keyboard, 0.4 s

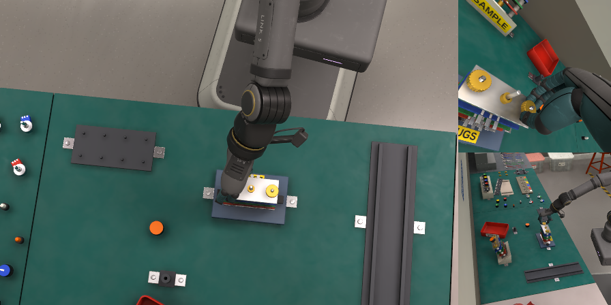R -7 1231 202, -12 99 2, -41 -3 -91, 15, tips 13 28 103, 18 56 106, 3 55 106. Base. Camera 1344, -1 98 21, 100 1 0

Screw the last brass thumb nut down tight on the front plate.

> d2 f2 s2 e22 j1 x15 thumb 0 4 -2 index 0 -1 0
